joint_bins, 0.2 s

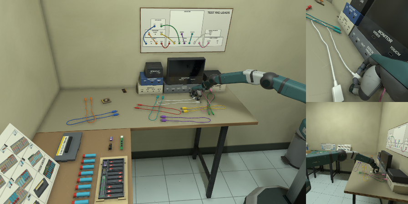R joints 52 77 37 26 8, 566 -624 816, 10 1 -100, 52 -85 4, 5, tips 18 32 106, 18 60 108, 7 44 68. Torso joints 606. Base. Camera 1046 766 1633, -10 -85 -51, -99 10 2

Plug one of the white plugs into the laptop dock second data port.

127 131 121 132 82 9 128 128 128 128 128 128 128 128 128 128 128 128 128
